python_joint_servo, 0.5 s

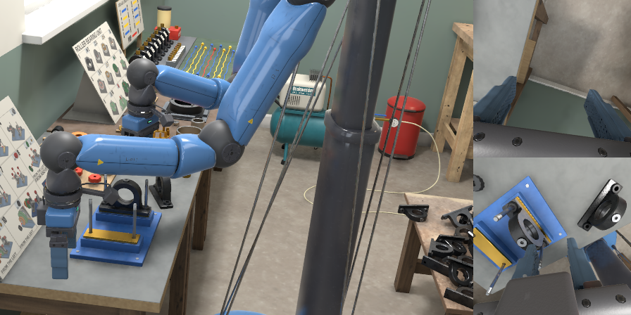R joints -32 7 105 0 -111 64, 410 -9 157, 0 0 -100, -53 -85 0, 41. L joints 22 22 79 0 -100 -22, 532 399 130, 0 0 -100, 0 100 0, 94. Torso joints 781. Base. Camera 354 1441 832, -12 -90 -41, -99 9 9
right.servo_j([-0.559, 0.114, 1.825, -0.002, -1.934, 1.116])
right.gripper.move(0.041)
left.servo_j([0.384, 0.376, 1.374, 0.000, -1.750, -0.384])
left.gripper.move(0.094)
torso.move(0.781)
base.move(0.000, 0.000, 0.000)

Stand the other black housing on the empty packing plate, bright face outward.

right.servo_j([-0.394, -0.175, 1.980, -0.001, -1.809, 1.639])
right.gripper.move(0.053)
left.servo_j([0.385, 0.379, 1.367, 0.000, -1.747, -0.385])
